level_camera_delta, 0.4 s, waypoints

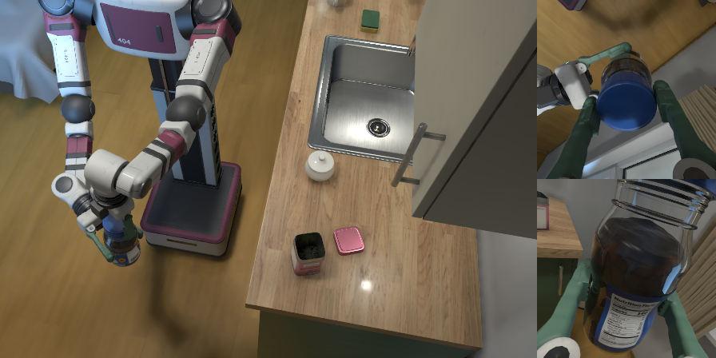R -319 1095 479, 73 15 -66, -65 -11 -75, 75. L -309 987 485, -12 99 -4, 77 7 -64, 64. Camera 2162, 3 85 52, 100 -3 0

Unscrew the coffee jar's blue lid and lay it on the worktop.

R500499501500500500491 L512477500500504501491
